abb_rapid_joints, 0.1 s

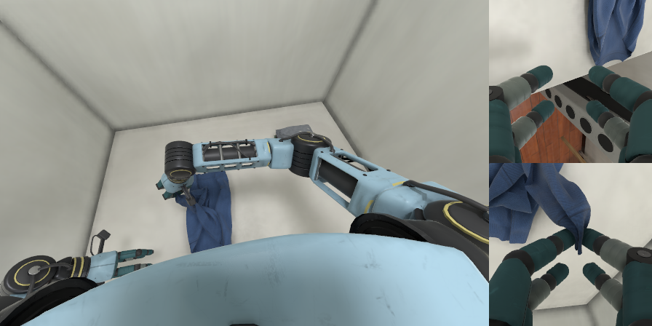R joints 57 1 -83 94 50 -75 -25, 359 176 960, 12 37 -92, -44 85 29, 0, tips 19 -1 131, 19 15 131, -19 20 131, -19 -9 131. L joints -60 25 35 130 -100 87 -101, 165 291 900, 0 -62 -79, 1 -79 62, 30, tips 19 23 131, 19 -23 131, -19 -24 131, -19 24 131. Torso joints 797. Base. Camera 117 -11 1480, 49 -10 -87, -19 -98 0
T_ROB_R: MoveAbsJ [57.1,0.6,-83.3,94.0,50.1,-75.4,-25.0], vmax, fine, tool0;
T_ROB_R: g_MoveTo 0.0;
T_ROB_R: Set_thumb [18.7,-1.4,131.3];
T_ROB_R: Set_index [18.6,14.7,131.2];
T_ROB_R: Set_middle [-18.6,19.8,131.4];
T_ROB_R: Set_ring [-18.6,-9.5,130.7];
T_ROB_L: MoveAbsJ [-60.1,24.8,35.3,129.9,-99.6,87.2,-101.4], vmax, fine, tool0;
T_ROB_L: g_MoveTo 30.4;
T_ROB_L: Set_thumb [18.7,23.3,131.1];
T_ROB_L: Set_index [18.6,-23.3,130.8];
T_ROB_L: Set_middle [-18.6,-23.5,130.7];
T_ROB_L: Set_ring [-18.6,23.5,130.8];
Set_torso [796.5];
Set_base [0.0,0.0,0.0];

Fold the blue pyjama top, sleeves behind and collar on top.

T_ROB_R: MoveAbsJ [57.3,3.2,-82.1,96.7,50.7,-81.1,-17.2], vmax, fine, tool0;
T_ROB_R: Set_thumb [18.3,28.5,109.3];
T_ROB_R: Set_index [18.6,-31.1,95.2];
T_ROB_R: Set_middle [-18.6,19.9,131.3];
T_ROB_R: Set_ring [-18.6,-9.7,130.9];
T_ROB_L: g_MoveTo 30.2;
T_ROB_L: Set_thumb [18.7,23.7,131.2];
T_ROB_L: Set_index [18.6,-23.1,130.8];
T_ROB_L: Set_ring [-18.6,24.2,130.9];
